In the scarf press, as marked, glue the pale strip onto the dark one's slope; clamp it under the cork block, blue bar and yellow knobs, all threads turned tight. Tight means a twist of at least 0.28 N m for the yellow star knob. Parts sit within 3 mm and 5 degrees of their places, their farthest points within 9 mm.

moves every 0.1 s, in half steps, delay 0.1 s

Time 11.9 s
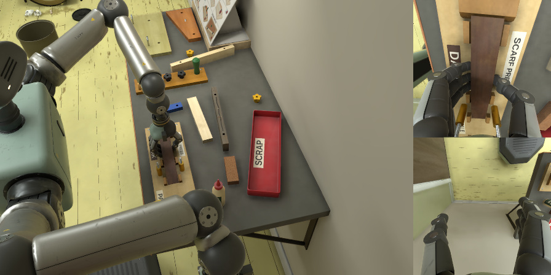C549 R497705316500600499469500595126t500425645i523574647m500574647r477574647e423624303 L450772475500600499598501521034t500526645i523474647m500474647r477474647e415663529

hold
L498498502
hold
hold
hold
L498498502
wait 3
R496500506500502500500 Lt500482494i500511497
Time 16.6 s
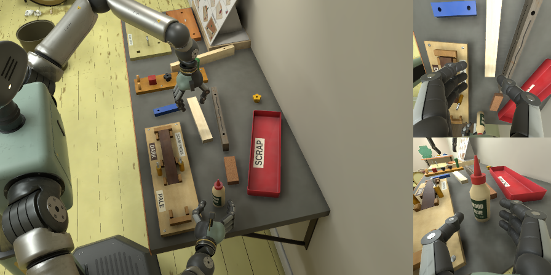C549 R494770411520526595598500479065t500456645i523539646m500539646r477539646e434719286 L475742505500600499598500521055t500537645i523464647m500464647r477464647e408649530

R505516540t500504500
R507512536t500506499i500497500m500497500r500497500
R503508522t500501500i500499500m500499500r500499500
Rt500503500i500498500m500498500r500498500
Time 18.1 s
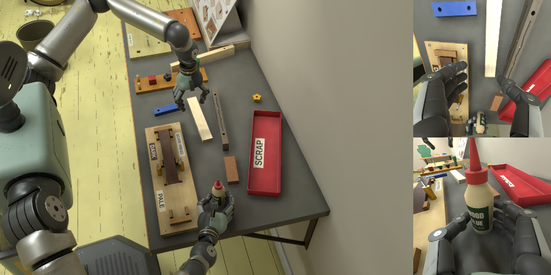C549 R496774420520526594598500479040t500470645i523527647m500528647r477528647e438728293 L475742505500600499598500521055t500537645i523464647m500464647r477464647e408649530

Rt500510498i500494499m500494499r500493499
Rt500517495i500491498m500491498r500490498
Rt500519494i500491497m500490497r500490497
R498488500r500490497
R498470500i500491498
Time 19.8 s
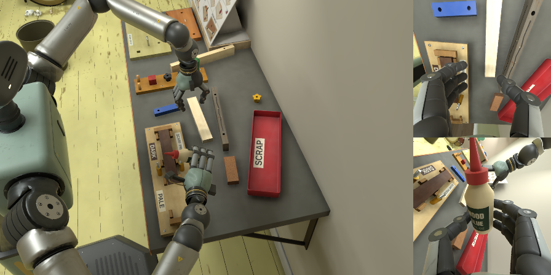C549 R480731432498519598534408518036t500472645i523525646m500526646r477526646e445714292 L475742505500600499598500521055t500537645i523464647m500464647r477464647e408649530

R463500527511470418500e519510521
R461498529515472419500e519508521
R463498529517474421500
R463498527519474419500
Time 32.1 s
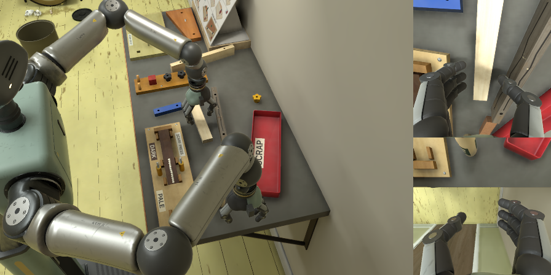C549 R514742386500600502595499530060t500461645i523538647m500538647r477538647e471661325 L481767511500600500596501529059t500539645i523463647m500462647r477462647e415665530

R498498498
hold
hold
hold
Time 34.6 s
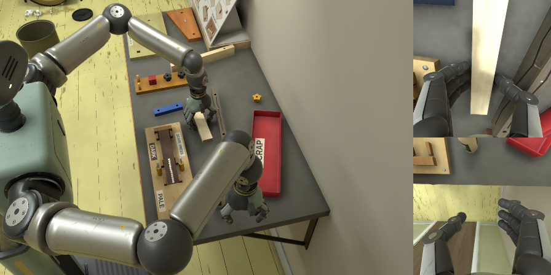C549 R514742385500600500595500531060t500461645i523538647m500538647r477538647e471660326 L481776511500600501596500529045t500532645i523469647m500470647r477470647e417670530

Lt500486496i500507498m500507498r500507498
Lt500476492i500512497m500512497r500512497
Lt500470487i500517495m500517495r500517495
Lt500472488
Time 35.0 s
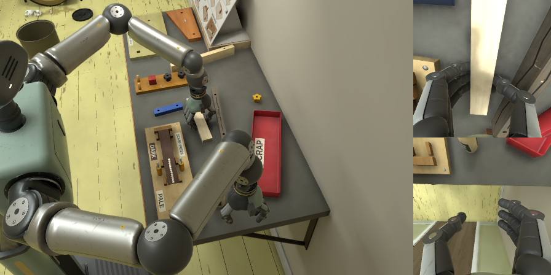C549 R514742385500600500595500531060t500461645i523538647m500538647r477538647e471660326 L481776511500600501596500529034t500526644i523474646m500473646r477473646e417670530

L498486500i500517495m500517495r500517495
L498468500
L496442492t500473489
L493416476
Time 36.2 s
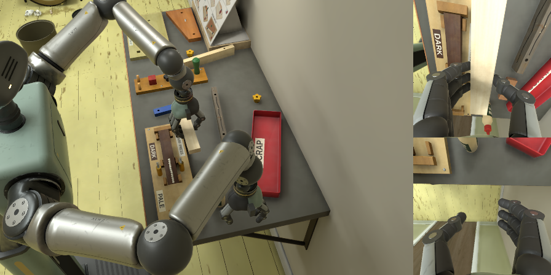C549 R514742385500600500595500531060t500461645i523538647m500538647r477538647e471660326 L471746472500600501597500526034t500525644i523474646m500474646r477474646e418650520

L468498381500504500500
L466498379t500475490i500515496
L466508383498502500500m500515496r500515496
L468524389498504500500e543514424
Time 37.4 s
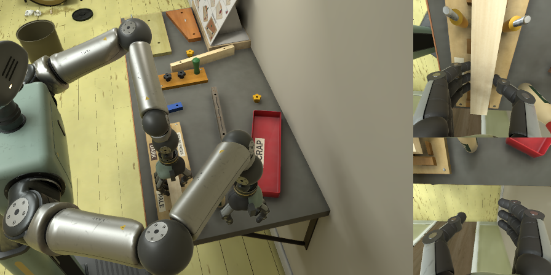C549 R514742385500600500595500531060t500461645i523538647m500538647r477538647e471660326 L460764429500600501598500522034t500526644i523474646m500474646r477474646e438660491

hold
L498498502
L496500502
L496512500
L494524500500502500500
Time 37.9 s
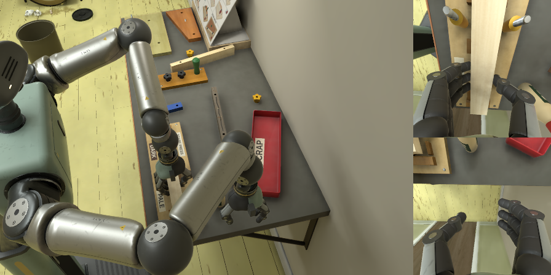C549 R514742385500600501595500531060t500461645i523538647m500538647r477538647e471660326 L460765429500600501598500522034t500526644i523474646m500474646r477474646e438660491

L494526500
L496522502
L498518502
L496516502
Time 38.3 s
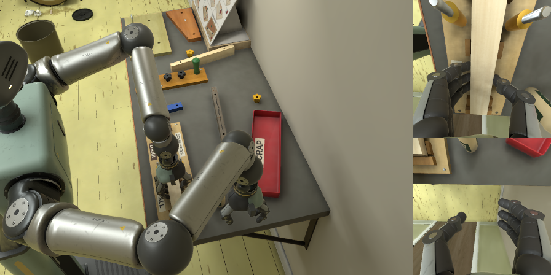C549 R514742385500600501595500531060t500461645i523538647m500538647r477538647e471660326 L460770429500600501598500521034t500526644i523474646m500474646r477474646e439664491

L496510500t500477492i500514496m500514496r500514496
hold
hold
L498498502
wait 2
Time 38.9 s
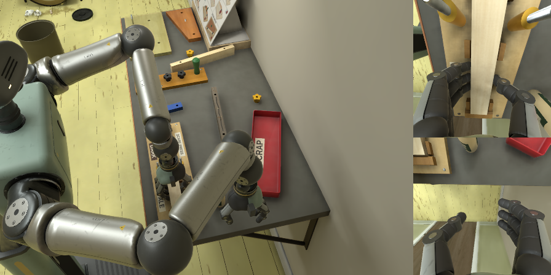C549 R514742385500600501595500531060t500461645i523538647m500538647r477538647e471660326 L460772429500600501598500521034t500526644i523474646m500474646r477474646e439665490

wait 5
L498500500t500483495i500510498m500510498r500510498
Lt500495499i500503500m500503500r500503500
Lt500501500i500499500m500499500r500499500
hold
Lt500501500i500499500m500499500r500499500
Li500499500m500499500r500499500
Lt500503500i500497500m500497500r500497500
L498496502t500508500i500492500m500492500r500492500
L498482502t500511500i500491500m500491500r500491500
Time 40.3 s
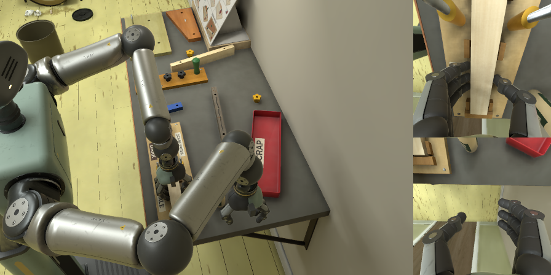C549 R514742385500600501595500531060t500461645i523538647m500538647r477538647e471660326 L460772429500600501598500521039t500529645i523472647m500471646r477471647e439665490

L500464502t500508500r500494500
L504438506i500497500m500497500r500497500
L515420517i500499500
L541426534500502500500
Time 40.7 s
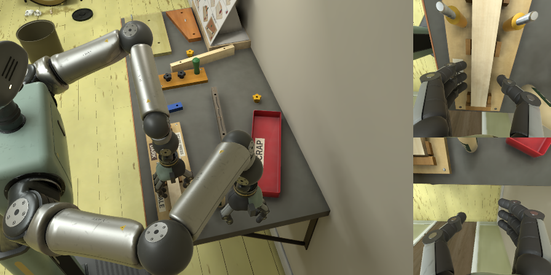C549 R514742385500600501595500531060t500461645i523538647m500538647r477538647e471660326 L461765429500600501598500521056t500538645i523464647m500463646r477464647e438661492

L564446552500506500500
L580470563500506500500
L587488569500506500500e496492502
L589498571500506500500
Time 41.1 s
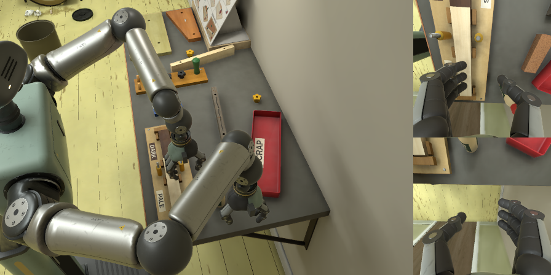C549 R514742385500600501595500531060t500461645i523538647m500538647r477538647e471660326 L473753439500600500598500518057t500538645i523464647m500463646r477464647e434654496

L587502569500506500500
L585512569502506500500
L584522567502506498500
L572544557500506498500
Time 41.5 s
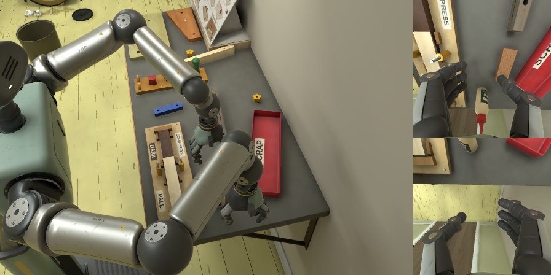C549 R514742385500600501595500531060t500461645i523538647m500538647r477538647e471660326 L493754454499600500599501514057t500538645i523464647m500463646r477464647e435656494

L554560544
L531556527500502498500
L512536510
L500516504
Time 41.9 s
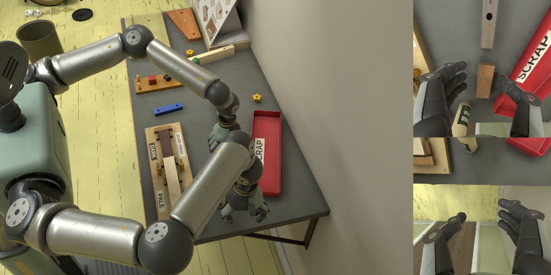C549 R514742385500600500595500531060t500461645i523538647m500538647r477538647e471660326 L506764463499600500599501510057t500538645i523464647m500463646r477464647e440665489

L496504502
hold
hold
L502516498t500498500i500502500m500502500r500502500
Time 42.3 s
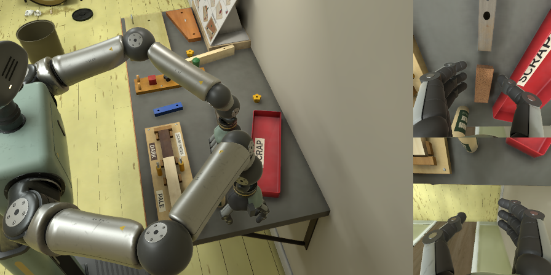C549 R514742385500600501595500531060t500461645i523538647m500538647r477538647e471660326 L506767464500600500599500510057t500538645i523464647m500463646r477464647e440667490

L506534496t500497500
L504540496500502500500t500490499i500505500m500505500r500505500
L500534500t500499500i500501500m500501500r500501500
L496520502m500501500
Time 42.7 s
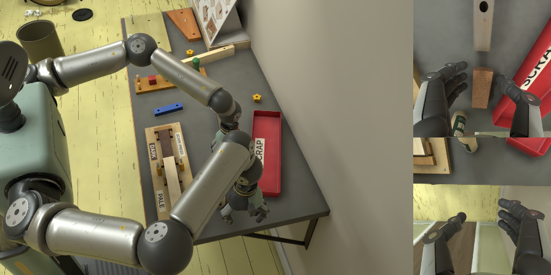C549 R514742385500600501595500531060t500461645i523538647m500538647r477538647e471660326 L508772463500600500600500510052t500535645i523465647m500465647r477466647e441671487

Lt500503501
hold
hold
hold
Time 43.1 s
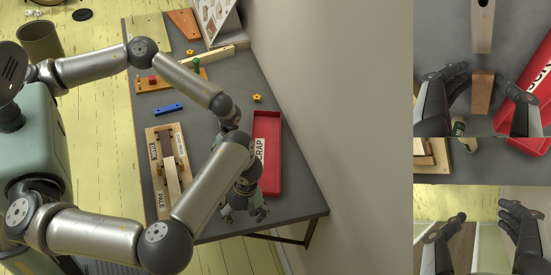C549 R514742385500600500595500531060t500461645i523538647m500538647r477538647e471660326 L508775463500600500600500510052t500536645i523466647m500466647r477466647e442673487

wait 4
Lt500496500i500503500m500503500r500503500
Lt500493500i500507500m500507500r500507500
Lt500490500i500510500m500510500r500510500
Lt500496499i500502500m500502500r500502500
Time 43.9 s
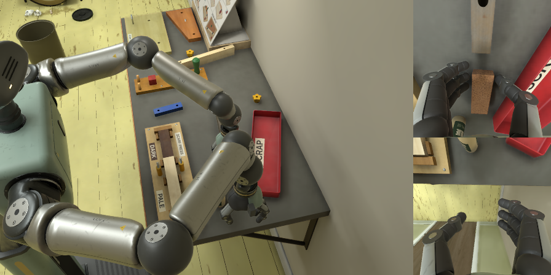C549 R514742385500600501595500531060t500461645i523538647m500538647r477538647e471660326 L508775463500600500600500510044t500532645i523469647m500470647r477470647e442673487

Lt500486496i500507498m500507498r500507498
Lt500499500i500502500m500501500r500502500
Lt500498500i500501500r500501500
Lt500488497i500505500m500508499r500507499
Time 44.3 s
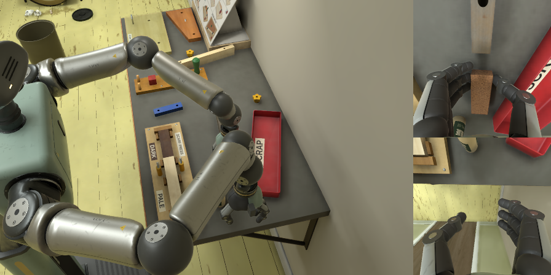C549 R514742385500600501595500531060t500461645i523538647m500538647r477538647e471660326 L508775463500600500600500510037t500528645i523475646m500473647r477473646e442673487

Lt500475490i500511497m500514496r500513496
Lt500470487i500514496m500517495r500516495
L496488502t500474489i500510497
L496470502t500476490m500520494r500518495
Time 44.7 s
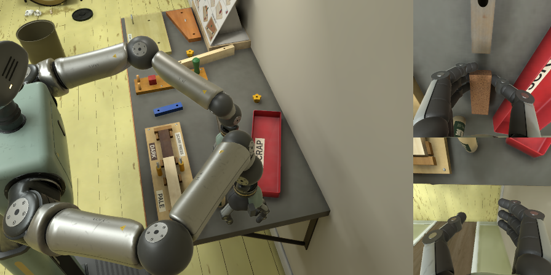C549 R514742385500600501595500531060t500461645i523538647m500538647r477538647e471660326 L508775463500600500600500510034t500523643i523486643m500472647r477473646e442673487

L490444502t500479492i500501500r500517495
L476420501t500481493i500499501m500519495r500516496
L450402500500498500500t500482494i500498501m500518495e471426535
L416398499500496500500t500483495i500497501m500517496r500515497e454418558
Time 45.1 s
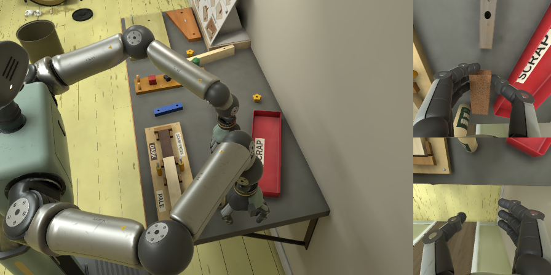C549 R514742385500600501595500531060t500461645i523538647m500538647r477538647e471660326 L505762463500600500600500510034t500523644i523488643m500472647r477473646e439665490

L392414498498496500500t500484495r500514497e445430572
R496498502 L380442498498496502500t500484495m500516496r500513497
L376468497500496502500t500485495i500498500m500515496
L376486497500496502500t500486496i500498501m500514497r500512497
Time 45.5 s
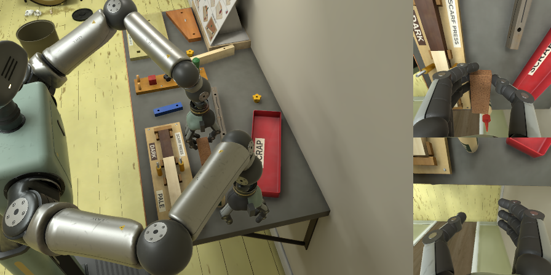C549 R513742385500600501595500531060t500461645i523538647m500538647r477538647e471660326 L482746462501600500599499513034t500524644i523485644m500472647r477473647e428650505

L380500498500496502500t500487496r500511497
L384512498500496502500e466500547
L410530499i500499500m500513497e481510533
L442554498498498502500e501530518
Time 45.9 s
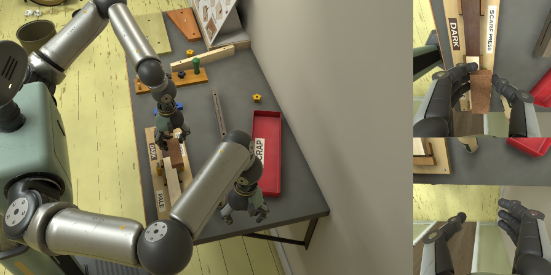C549 R514742385500600501595500531060t500461645i523538647m500538647r477538647e471660326 L457747462501600501599499516034t500525644i523484645m500472647r477473647e418648518

L472562497t500488496
L490550500i500499500
L496530500t500487496
hold
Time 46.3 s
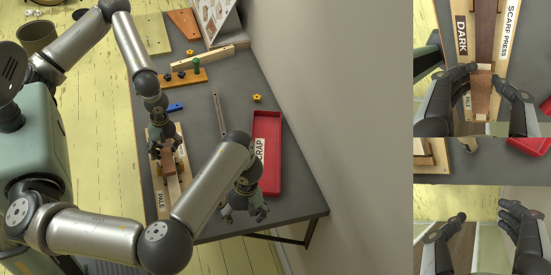C549 R514742385500600500595500531060t500461645i523538647m500538647r477538647e471660326 L452759462500600500599500516035t500525644i523483645m500472647r477473647e420654520

L496500500
hold
hold
Lt500486496i500501500
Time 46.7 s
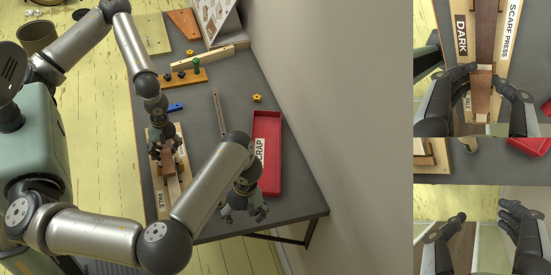C549 R514742385500600501595500531060t500461645i523538647m500538647r477538647e471660326 L452759461500600500599500516035t500525644i523482645m500472647r477473647e420655520

Lm500514496
L498500500
hold
hold
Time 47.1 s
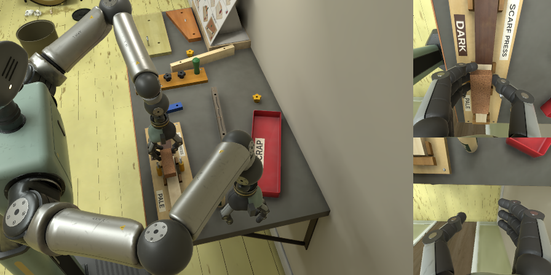C549 R514742385500600500595500531060t500461645i523538647m500538647r477538647e471660326 L452760461500600500599500516034t500525645i523483645m500473647r477474647e420655520

hold
L502510502
L504520504498502502500t500486496m500513497
L504524504498502504500
L502520502
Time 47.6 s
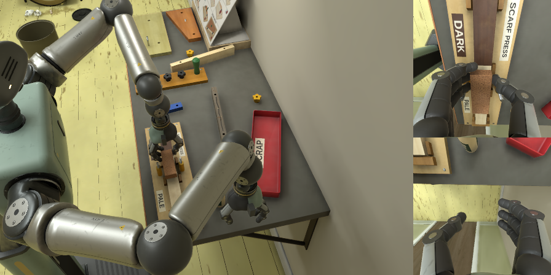C549 R514742385500600501595500531060t500461645i523538647m500538647r477538647e471660326 L453762462499600499599501516034t500525645i523483645m500473647r477474647e421657520

L500518500
L498514500
L496508500
hold
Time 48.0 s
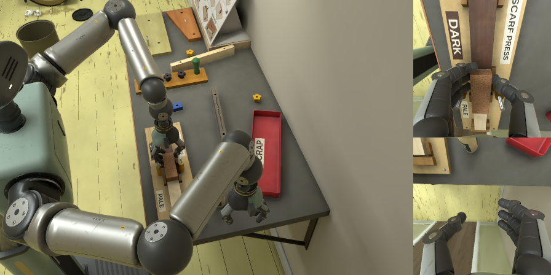C549 R514742385500600500595500531060t500461645i523538647m500538647r477538647e471660326 L453766462498600499599502515035t500525645i523483645m500473647r477474647e423660520

hold
L498500502t500493498m500506499r500505499
Lt500499500m500500501r500500501
Lt500501500i500499500m500499500r500499500
hold
Lt500501500i500498500m500499499r500499499
L498498500t500501500i500498500
Lt500505500i500494501m500495500r500495500
L498494500t500509500i500488501m500494500r500493500
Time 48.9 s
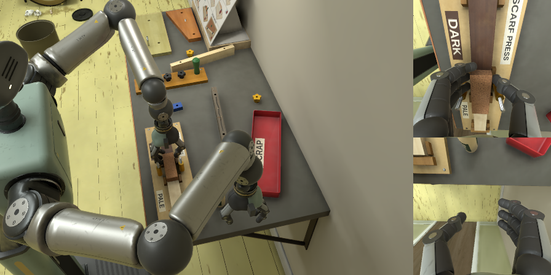C549 R514742385500600500595500531060t500461645i523538647m500538647r477538647e471660326 L453766462498600499599502515039t500527645i523481645m500470647r477471646e423660520

L498478500t500508500i500488501m500495500r500495500
L498458504500502500500t500505500i500490501m500498500r500498500
L495440518500510500500t500502500m500501500e472460513
L493432540500522500500r500501500e457454522
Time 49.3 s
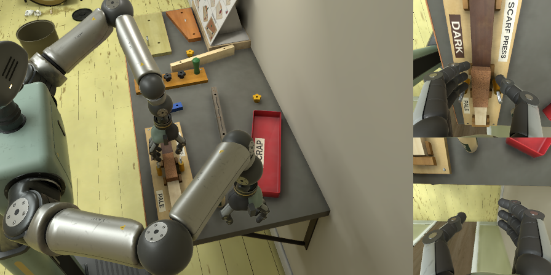C549 R514742385500600500595500531060t500461645i523538647m500538647r477538647e471660326 L453760463498600499599502514051t500535645i523469646m500465647r477466646e421657520

L489454574500542500500e442470542
L488480606500560500500e432490558
L485496624500570500500e426500561
L485500628500572500500e424502557
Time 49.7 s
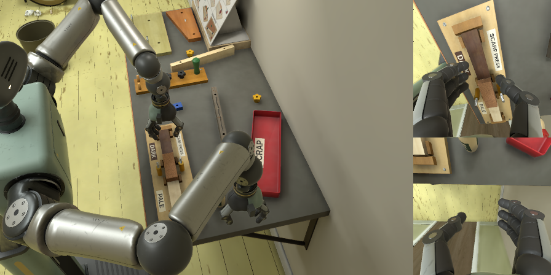C549 R514742385500600501595500531060t500461645i523538647m500538647r477538647e471660326 L452752480498600499598502479050t500535645i523468646m500466647r477467646e409651529

L485500628500574498500e424506551
L485500626500574498500e428508543
L485502626500574500500e434520540
L487510626502574500500e445536538
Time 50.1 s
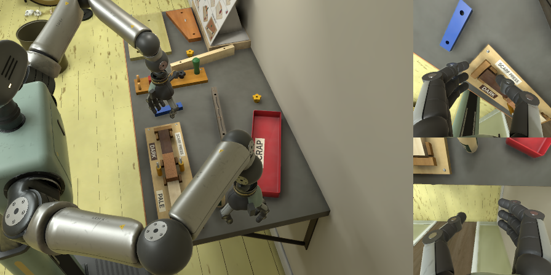C549 R514742385500600500595500531060t500461645i523538647m500538647r477538647e471660326 L449752508499600499573500432050t500535645i523468646m500467647r477467646e391652541

L488534612502566498500e461544531
L489556594502556498500e473552527
L492556558502536500500e493544516
L497540522502516500500
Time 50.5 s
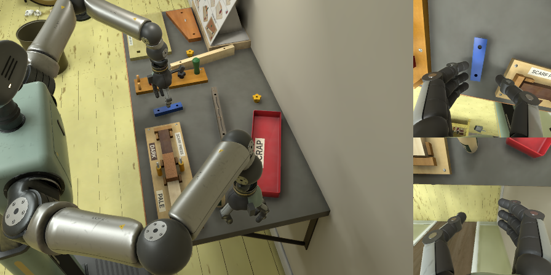C549 R514742385500600500595500531060t500461645i523538647m500538647r477538647e471660326 L447761531500600499536499407050t500535645i523468646m500467647r477467646e381661549

L498520504
hold
hold
L498498498
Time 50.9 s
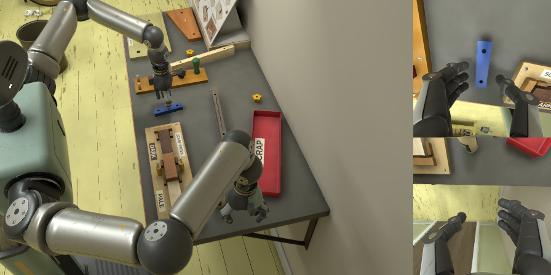C549 R514742385500600500595500531060t500461645i523538647m500538647r477538647e471660326 L447765532500600500533500406050t500535645i523468646m500467647r477467646e381664550

hold
hold
L500498496
hold
hold
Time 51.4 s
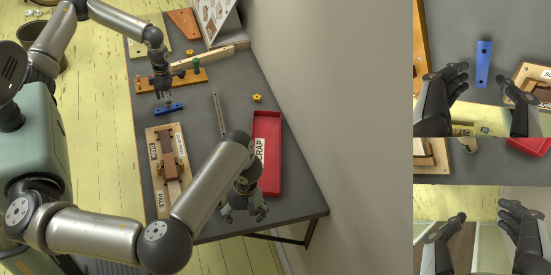C549 R514742385500600500595500531060t500461645i523538647m500538647r477538647e471660326 L447765532500600500533500406050t500535645i523468646m500467647r477467646e381664549

hold
L498516500t500498500i500501500m500502500r500502500e508516502
L500532502t500499500i500500501m500501500r500501500e508530506
L500536502t500491498i500504499m500505499r500504499
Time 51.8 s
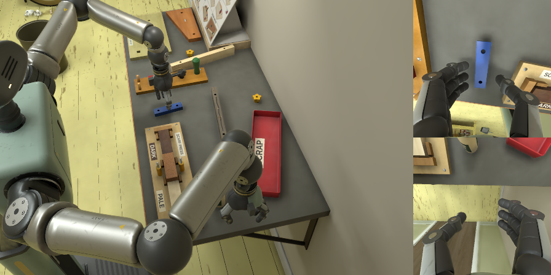C549 R514742385500600500595500531060t500461645i523538647m500538647r477538647e471660326 L447766532500600500533500406050t500535645i523468646m500467647r477467646e381666550

L500532500500502498500t500499500i500501500m500502500r500501500
L498528498t500497500i500502500m500502500r500501500e506524502
L498526498t500489498i500507499m500507499r500507499e504530504
L498516500t500500501i500501500m500501500r500501500
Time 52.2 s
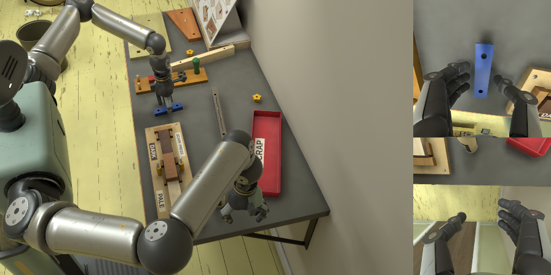C549 R514742385500600500595500531060t500461645i523538647m500538647r477538647e471660326 L447774533500600500532500405043t500531644i523469646m500470647r477469646e382671551

L498504500t500497500i500502500m500502500r500502500
Lt500505501i500498501m500498501r500498501
hold
Lt500499500i500501500m500501500r500501500
